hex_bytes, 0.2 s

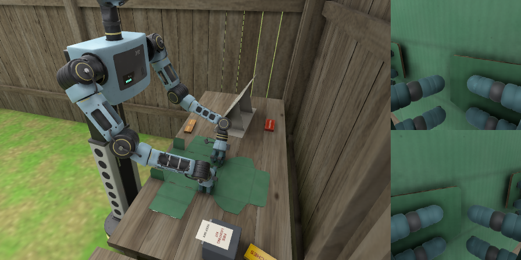R 63 793 747, 20 82 53, 30 -57 76, 21, tips 19 -19 109, 19 18 109, -19 18 109, -19 -18 109. L 104 794 852, -20 82 -53, 29 57 77, 19, tips 19 18 109, 19 -18 109, -19 -18 109, -19 18 109. Base. Camera 808, 0 56 83, 100 1 0

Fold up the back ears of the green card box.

80586A72D8907F67F1CC980080D7F48008008008008008008008008007FB79373276F7FB803D1D800800800800800800800800800800800800800800800
